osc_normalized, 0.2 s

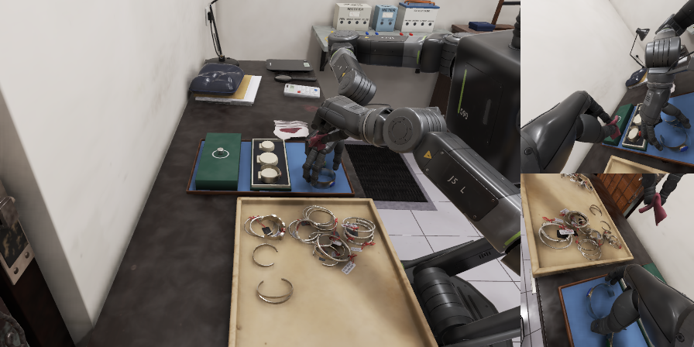R 422 -21 37, 0 -1 -100, 75 66 0, 80, tips 15 -1 124, 24 94 126, 7 95 126, -10 40 66, -22 39 59. L 458 85 199, 33 -47 -82, -47 67 -58, 0, tips 16 -38 125, 16 -54 126, 6 -45 63, -10 -43 56, -22 -42 51. Base. Camera 601 750 543, -2 -83 -55, -100 0 2

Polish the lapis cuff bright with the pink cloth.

[-0.002, -0.003, -0.034, 0.000, 0.000, 0.000, -0.67, 0.000, 0.000, 0.000, 0.000, 0.000, 0.000, 0.000, 0.000, 0.000, 0.000, 0.000, 0.000, 0.000, 0.000, 0.000, 0.000, 0.000, 0.000, 0.000, 0.000, 0.000, 1.00, 0.000, 0.000, 0.000, 0.000, 0.000, 0.000, 0.000, 0.000, 0.000, 0.000, 0.000, 0.000, 0.000, 0.000, 0.000, 0.000, 0.000, 0.000]
